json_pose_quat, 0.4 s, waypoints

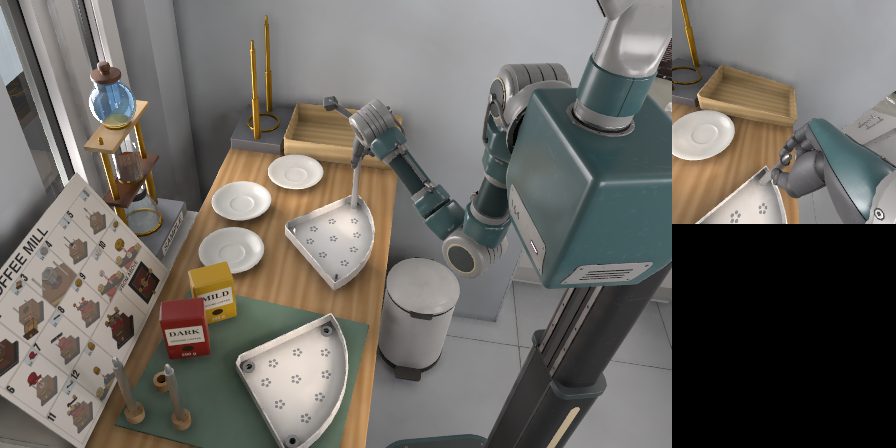R 245 -524 163, 21 -13 -97, -55 -83 -1, 9, tips 16 30 124, 16 64 125, 6 45 62, -10 42 56, -22 42 51. Base. Camera 463 564 993, -12 -72 -69, -99 11 5
{"arm": {"position": [0.245, -0.524, 0.163], "rotation": [0.032, 0.949, -0.288, 0.122], "gripper": 0.009, "thumb": [0.016, 0.030, 0.124], "index": [0.016, 0.064, 0.125], "middle": [0.006, 0.045, 0.062], "ring": [-0.010, 0.042, 0.056], "little": [-0.022, 0.042, 0.051]}, "base": [0.000, 0.000, 0.000]}

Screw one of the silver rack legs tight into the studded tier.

{"arm": {"position": [0.245, -0.527, 0.165], "rotation": [-0.025, 0.980, 0.145, 0.131], "middle": [0.007, 0.044, 0.064], "ring": [-0.010, 0.041, 0.057], "little": [-0.022, 0.041, 0.052]}}
